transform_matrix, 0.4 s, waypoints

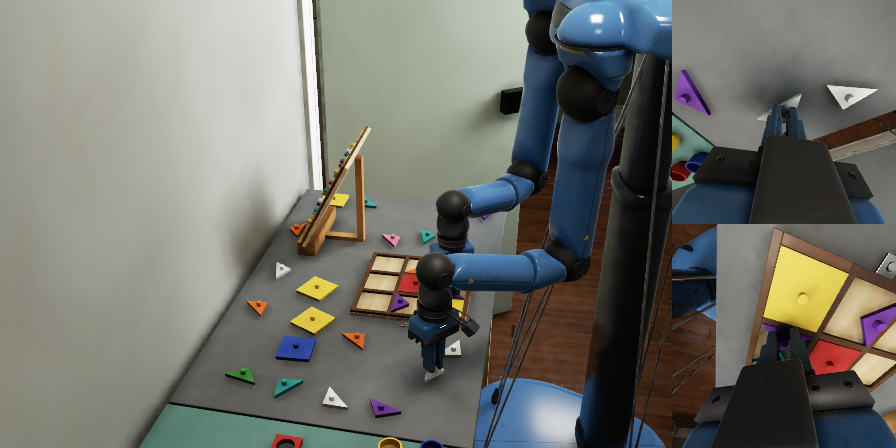R 312 76 832, 0 0 -100, 94 33 0, 18. L 360 365 842, 0 0 -100, -76 -65 0, 10. Base. Camera 408 1610 1858, 10 -87 -48, -100 -9 -4
right matrix: -0.329 0.944 0.001 0.312 0.944 0.329 -0.003 0.076 -0.003 0.000 -1.000 0.832; gripper: 0.018
left matrix: 0.651 -0.759 0.002 0.360 -0.759 -0.651 0.003 0.365 -0.001 -0.004 -1.000 0.842; gripper: 0.010
base: 0.000 0.000 0.000

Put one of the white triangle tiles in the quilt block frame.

right matrix: -0.330 0.944 -0.001 0.328 0.944 0.330 -0.001 0.075 -0.001 -0.002 -1.000 0.857; gripper: 0.025
left matrix: 0.791 -0.612 -0.004 0.367 -0.612 -0.791 0.002 0.336 -0.004 0.001 -1.000 0.860; gripper: 0.000
